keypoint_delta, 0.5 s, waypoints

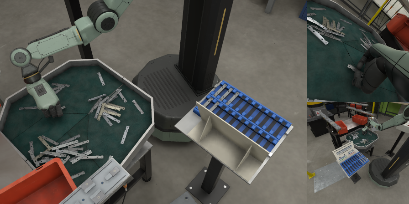R -410 1006 667, 2 100 -3, 57 -3 -82, 0, tips 22 42 129, 25 68 130, 8 52 83, -13 48 73. Base. Camera 1010, -1 81 58, 100 1 0

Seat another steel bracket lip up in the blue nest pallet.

R501467500499499500499499500t501505497i501496498m500500495r500502495 B500500500
